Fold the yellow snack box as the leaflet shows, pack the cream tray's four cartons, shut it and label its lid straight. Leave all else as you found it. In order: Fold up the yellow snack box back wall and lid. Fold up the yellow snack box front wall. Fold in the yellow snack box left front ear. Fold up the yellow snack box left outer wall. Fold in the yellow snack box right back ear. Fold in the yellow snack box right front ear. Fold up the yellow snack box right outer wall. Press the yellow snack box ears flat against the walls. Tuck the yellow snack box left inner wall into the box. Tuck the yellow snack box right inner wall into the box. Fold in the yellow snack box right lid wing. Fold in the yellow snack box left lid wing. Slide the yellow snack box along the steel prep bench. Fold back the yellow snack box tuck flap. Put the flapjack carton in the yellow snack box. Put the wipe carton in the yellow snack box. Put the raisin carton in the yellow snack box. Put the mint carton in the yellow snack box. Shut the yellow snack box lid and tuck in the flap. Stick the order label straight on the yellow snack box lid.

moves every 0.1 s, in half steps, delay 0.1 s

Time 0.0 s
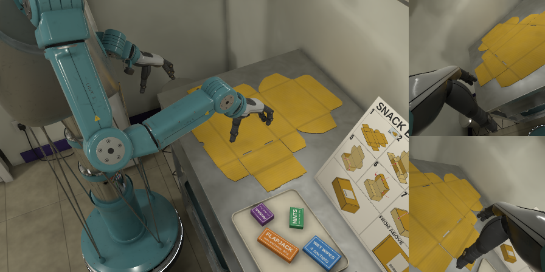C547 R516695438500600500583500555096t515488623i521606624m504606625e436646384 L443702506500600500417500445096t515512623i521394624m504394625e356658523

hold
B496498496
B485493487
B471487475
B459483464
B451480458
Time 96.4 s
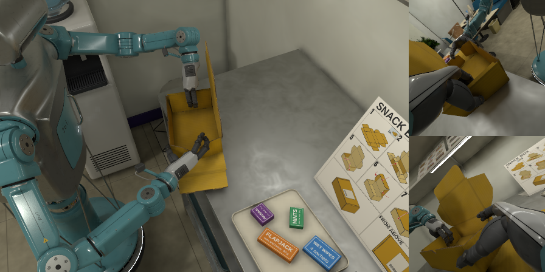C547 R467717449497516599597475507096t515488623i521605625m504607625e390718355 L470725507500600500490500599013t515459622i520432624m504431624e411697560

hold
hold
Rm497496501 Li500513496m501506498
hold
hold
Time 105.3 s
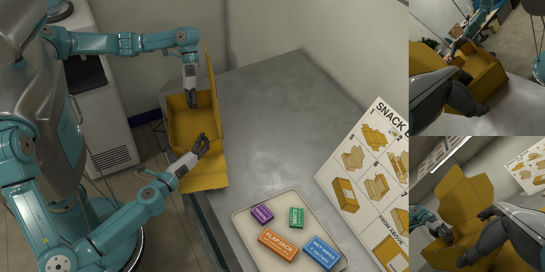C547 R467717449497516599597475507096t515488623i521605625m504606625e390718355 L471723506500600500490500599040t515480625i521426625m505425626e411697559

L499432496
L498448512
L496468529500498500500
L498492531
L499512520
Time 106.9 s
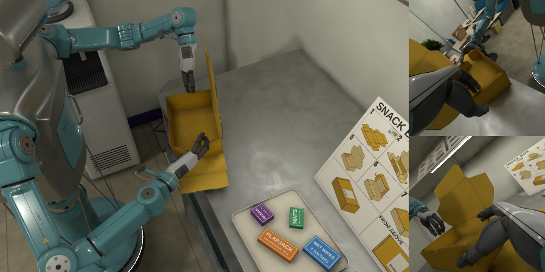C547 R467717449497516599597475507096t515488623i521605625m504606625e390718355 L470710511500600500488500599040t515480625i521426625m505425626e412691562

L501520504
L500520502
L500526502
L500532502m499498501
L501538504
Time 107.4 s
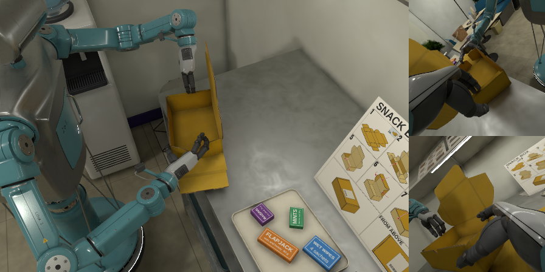C547 R467717449497516599597475507096t515488623i521605625m504607625e390718355 L470711511501600499488501599038t515480625i521427625m505427624e412692562

L501542504i501498501
L501540506i501497501m499496503
Rm497496500 L501540506507500505500m499495504
Li501496502m499494504
Rm498497501 Li501495502m499493505
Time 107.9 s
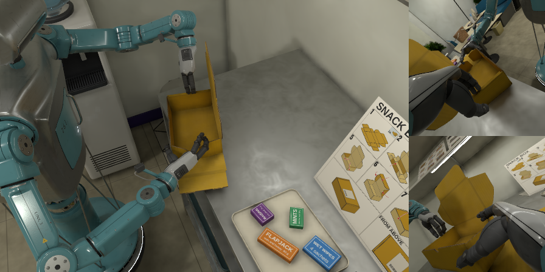C547 R467717449497516599596475507096t515488623i521605625m504606625e390718355 L470712510502600497489504599037t515480624i521428624m504429623e411693563

hold
L501540506i501494501m499492505
Li501494501m499491505
Li501493501
Lm499490505
Li502493501
Lm499490506
Lm499489506
Rm497496500 Li501494501
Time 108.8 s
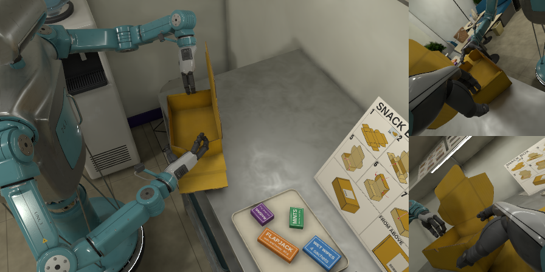C547 R467717449497516599597475507096t515488623i521605625m504607625e390718355 L470712510502600496489504599040t515480624i522423626m504428624e411693563

Li499502499m499487506
Li499505499
Li499505499m499486507
Rm497497501 Lm499485507
hold
Lm498484507
hold
Lm498484506
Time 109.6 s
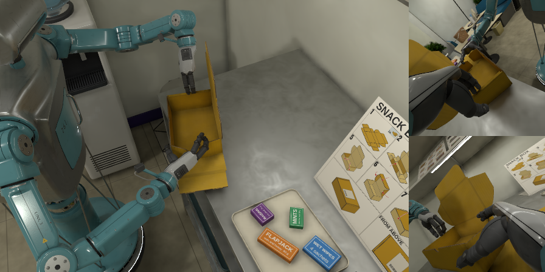C547 R467717449497516599597475507096t515488623i521605625m504606625e390718355 L470712510503600496489504599039t515480624i522425625m504428624e411693563

hold
Lm499483506
hold
hold
Lm498483506
Lm498482506
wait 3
Lm499482506
hold
Lm499481505
Rm498497501e497506505
R504508501e490518514
Re483526523
Re480530529 Lm498482506
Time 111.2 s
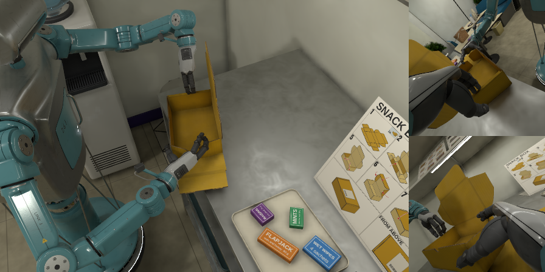C547 R467717449497516599597475507096t515488623i521605625m504607625e389719356 L470712511503600496489504599040t515480624i522425625m504426624e411693563

Re479534535 Li499501500
Re478536542
hold
hold
hold
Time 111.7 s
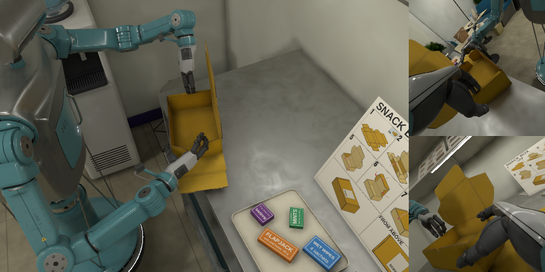C547 R467717449497516599597475507096t515488623i521605625m504606625e384727365 L470712511503600496489504599040t515480624i521426625m504426624e411693563

R501488494t500510502i500496501m499495500 L504510499505500505500t500496500i500504500m499496504
R500470486t500511502i500490501m500490500e504482473 L505482491503498504500t500495500i500505500m500502502
R503458479495500505500m501490499e514466458 L507474465494488501500t500495500i501500500m500506500
R507460475489500506500t500508501i500499500m501500500 L505474437488478498500t500495500m501510498
R518474473479500507500t500520501i500493501m500497500 L505492423485472496500t500496500i500497500m500508499
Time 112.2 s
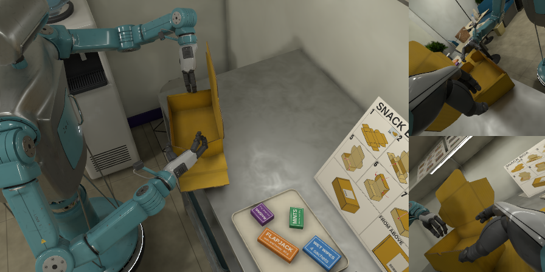C547 R467712446497518598597477508084t515497625i521595626m504597625e386723359 L471709508502600495485505599033t515476624i521429625m504427627e412692562

R530490472471502510500t501530498i499484501m500493500 L506508416483470496500t500496500m500507499
R536496469467502513500t500496499i500502499m500498500 L506522416483468496500t500496500m500506500
R536496469467502513500t500488499i500506498m500499500 L505534423483470496500t500496500m500506500
R536498469467502513500t499481500i501508498 L504556443488482498500t500496500m500505500e482540484
R534498471469502512500t500491499i500501499 L503576465494492497500t500496500m500506500
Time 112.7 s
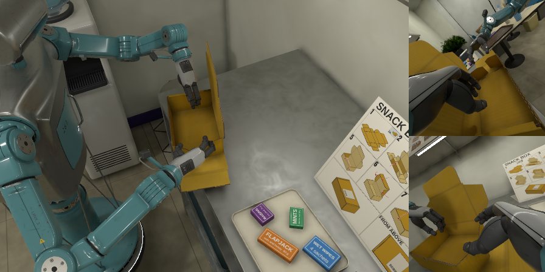C547 R474708439495541591599488511070t515508625i521593626m504594625e396709350 L473711486508598482460519589023t515470625i521426625m504438626e411701556

R522498481481502507500 L502582484t500496500m500506500
L499576490t500496500m500506500
R502502500498500500500 L499562494500500500500t500496500m500506500
L500548498t500496500
L500534500t499497500
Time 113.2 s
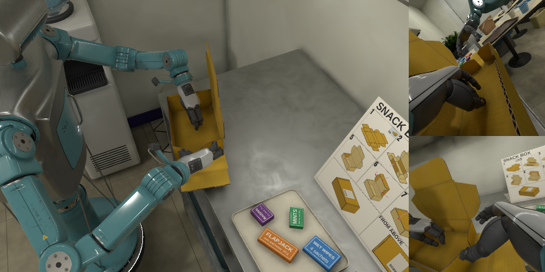C547 R479708434493553584599495511079t515499624i521594625m504594625e401704349 L473728481510597479457523587012t516464624i521426625m504447626e406709553

L500532500t499499501m500501499
Lt499502502
hold
Lt499502502
R504516501496500503500 Lt500496498i500508498m500505498
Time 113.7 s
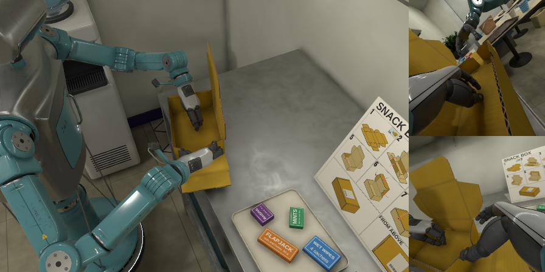C547 R478708435493553584599495511080t515499624i521594625m504594625e401704349 L473729481511597479457523587001t516453622i521426625m504449625e405710554

R507542505490500503500 Lt501486493i500516496m501508496
R510558513487498506500 Lt502479488i500520495m501511495
R507556521487498506500
R502538528490498503500 Lt501486492i499510497m500506498
R499518535494500501500 Lt501488493
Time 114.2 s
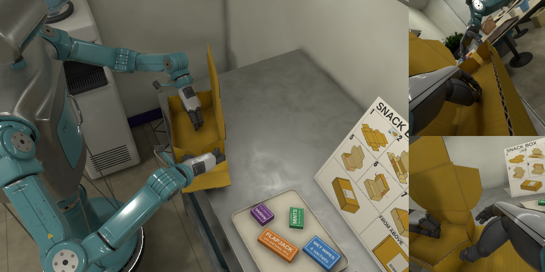C547 R480718436490560580599500512080t515499624i521594625m504594625e403706352 L474730480511597479457524587000t517445619i521437623m505454621e406710553

R499506536
R497502539 Lm500501501
R495504539
R496504541i501501500 Lt501491495i500509497m500499502
R494504543t500500501 Lt500498499i500503500m500497504
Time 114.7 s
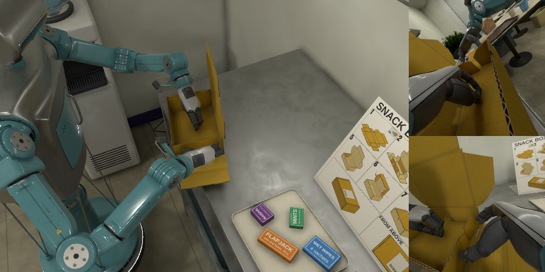C547 R479721445490562578599500512080t515499624i520594625m504594625e406710358 L473731480511597479457523587000t516445618i521437623m505458619e405710553

R496504543 Lt499506502i500498501m500495505
R497502535 Lt499513504i500493502m499493506
Rt501500500
Lt498509503
Lt499499500i500505499m500496504
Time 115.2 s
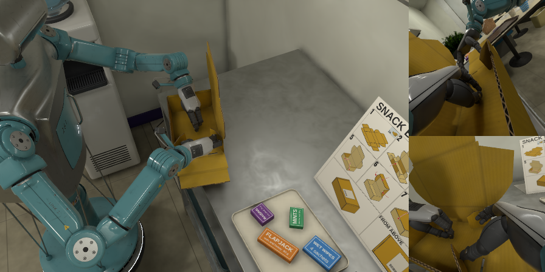C547 R478721454490562578599500512079t514500625i521594625m504593625e409713363 L473730480511597479457523587000t517449620i521431625m505458619e405710553

Rt502499500m501501500 Lt501488495i500514496m500499502
Lt501484492i500517495m500501501
R502502502 Li500512496
Rt501499499m501502500 Lt501488493
Ri499500500
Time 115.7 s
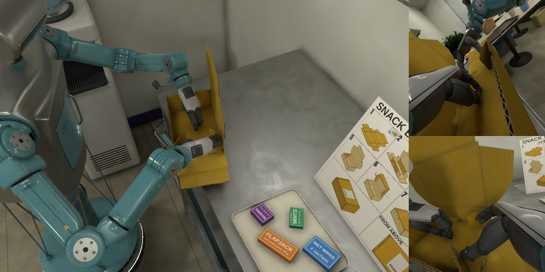C547 R478721454490562578599500512079t515500625i521594625m504593625e409713363 L473730480511597479457523587000t517444618i522437624m505458619e405710553

Rm500502500
hold
R502500498t500504500i500497500m500498500
R504496471t500510500i500491500m500492500 Lt501495498i499506498m500498503
R510492438t500514500i501488500m500488500 Lt499503501i499501500m500496504
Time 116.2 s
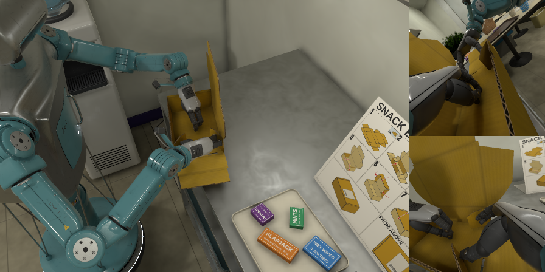C547 R478721454490562578599500512078t515500624i521594625m504593625e408713363 L473730480511597479457524587000t517444618i522437624m505459619e405710553

R511490420t500513500i500488500m500488500 Lt499510504i500495501m500493505
R510490416502502500500t500511500i500488500m500488500 Lt498512504i500493501
R511492408503506495500t500505500i500496500m500498500 Lt498511504i500494501m499493505
R510496400505512491500t501517498i500490499m500495499 Lt498504502i499500500m499494505
R509496394507514489500t500501500i500498500m500497500e444464443 Lt500494498i500510498m500498503
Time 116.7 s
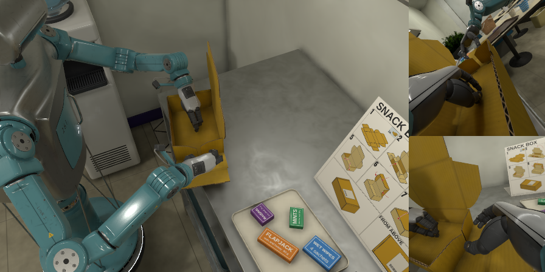C547 R480719434493561579599498510044t515517624i521577625m504578626e402706351 L473730480511597479457524587000t517449620i521431625m505458619e405710553

R509496394509516489500t500504499i500495499m500496499 Lt501484492i499517495m500501501
R509498392509518489500t499494501i500502500m500498500
R508498400509516489500
R505498437505510491500
hold
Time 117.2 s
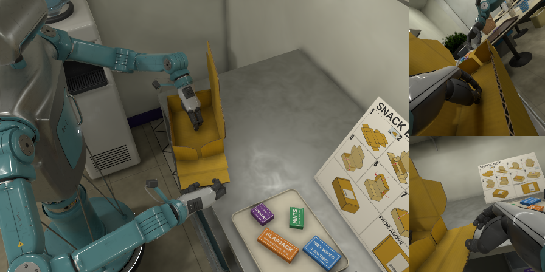C547 R483717406511555583599488495038t515521624i521574625m504574625e387697339 L473730480511597479457523587000t517444618i521437624m505458619e406710553

R502502500
hold
Lt501492495i500509497m500499502
Lt500499499i500503499m500497503
Lt499506502i500498500m500495504
R498500502 Lt499513505i501493502m499493506
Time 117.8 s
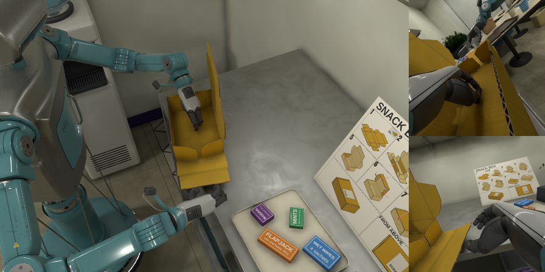C547 R483717403513554583599486494040t515519624i521574625m504574625e386697338 L473731480511597479457523587000t517445618i521437624m505458619e406710553

Lt498512504
R500502502
Lt499499500i500506499m500496504
Lt501488495i499514496m500499502
Lt501483491i499517494m500501501
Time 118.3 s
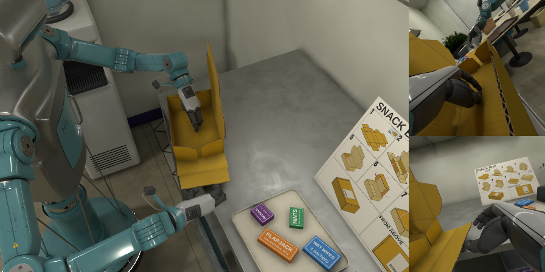C547 R483717403513554583599486494040t515519624i521574625m504574625e385697338 L473730480511597479457523587000t517449620i522433625m505458620e406710553

R502518500500496502500
R502550500501488504500 Lt501488493i499510496
R503562506501486504500 Li499510496m500500501
R500550516 Lt502489494
R498528527
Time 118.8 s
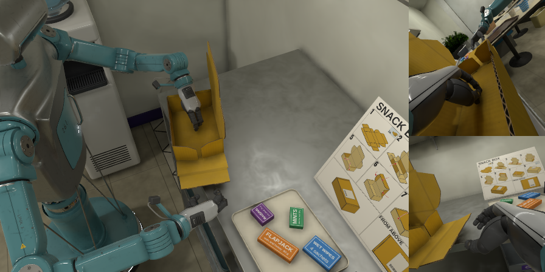C547 R483726404506554584599488501040t515519624i521574625m504574625e386704342 L473731480511597479457523587000t516444618i521437624m505459619e406710553

R496514531498498500500
R498500531499498504500 Lt501496498i500506498m500498503
R500492530499498508500 Lt500503501i500501500m500496504
R502478530500494516500 Lt499510503i500496501m499494505
R504468526500488528500 Lt498513505i500493502m499493506
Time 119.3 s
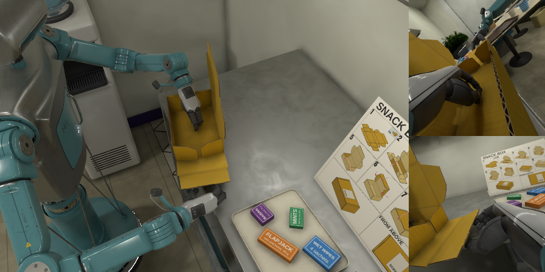C547 R482727412502554584600492503040t515519624i521574625m504574625e389705344 L473731480511597479457523587000t517445618i521436624m505458619e406710553

R503462520497484523500 Lt498511504
R500466514496482503500 Li500497501
R497472510496478486500 Lt499499500i500506499m500496504
R497474508497476476500 Lt501488495i499514496m500499502
R497476506496476472500i500500501 Lt501483491i499517494m500501501
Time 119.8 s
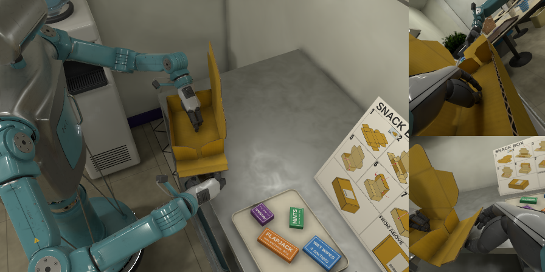C547 R481719416486557581598498519040t515519624i521575625m504574625e397702346 L473730480511597479457523587000t517448620i521433625m505458620e406710553

R497478508496474472500 Lt501486492
R499480510496472472500 Lt501488493
R500482512496472472500i501499500 Lt502489494
R498484512494472473500
R498486512494472475500
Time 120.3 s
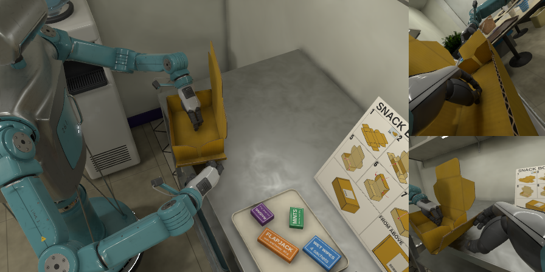C547 R480713418482564575587475542040t515519624i521574626m504574625e401705350 L473730480511597479457523587000t517443618i521437624m505459619e406710553

R499486510494474475500
R500484512494474475500 Lt501495497i500506498m500498502
R499488510495478480500 Lt500503501i500501500m500495504
R501496506497488490500 Lt499510504i500495501m499493505
Lt498513505i500493502m499493506
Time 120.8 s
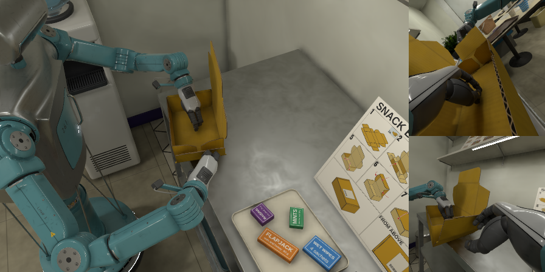C547 R479710420481571568569461561040t515519624i521574626m504574625e407705354 L473731480511597479457523587000t517445618i521436624m505458619e406710553

Ri500500499 Lt498511504
Lt499505502i500501500m500494505
Lt500494497i499510497m500497503
Lt501484491i499517494m500501501
R502500500
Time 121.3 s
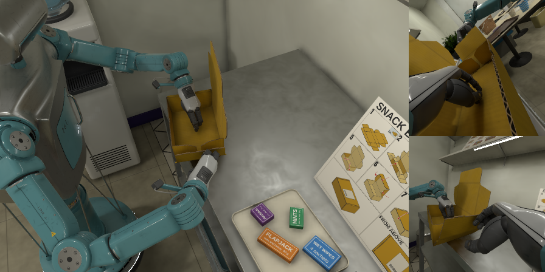C547 R479710420481571567568461561040t515519624i521573625m504574625e407705355 L473730480511597479457523587000t517447619i521436624m505458619e405710553

R502500498 Lt501487493
hold
Ri499501501
Ri500501501 Lt502489494
hold
R502500502500498498500 Lt501492495i500509497m500499502
R503496506496488488500 Lt500499499i500504499m500497503
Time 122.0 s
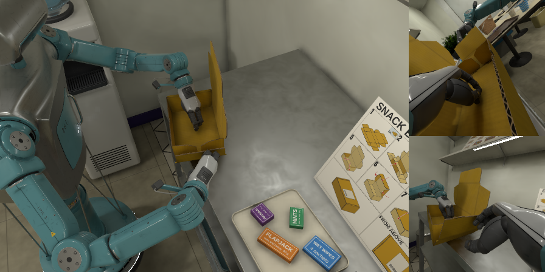C547 R479710420481571567568461561040t515519624i521575626m504574625e407705354 L473731480511597479457523587000t517443618i521437624m505459619e406710553

R501492510495478478500 Lt499507503i500498501m500494505
R501490510494472475500 Lt498514505i500493502m499492506
R503490510494472475500 Lt498512504
R503488510494472473500i500500499
R501490510492472473500 Lt499499500i500506499m500496504
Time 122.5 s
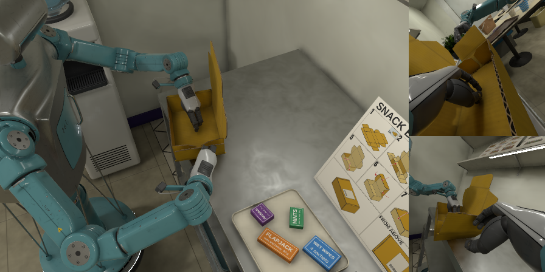C547 R479708421482577561548453574040t515519624i521574626m504574625e413704359 L473730480511597479457523587000t517448619i521431625m505458619e406710553

R501490510492472473500 Lt501489495i499514496m500499502
R503490510492472475500 Lt501484492i499517495m500501502
R503490510494470475500 Lm500501501
R501490508494470473500
R499490510494472473500i500500501 Li499511496
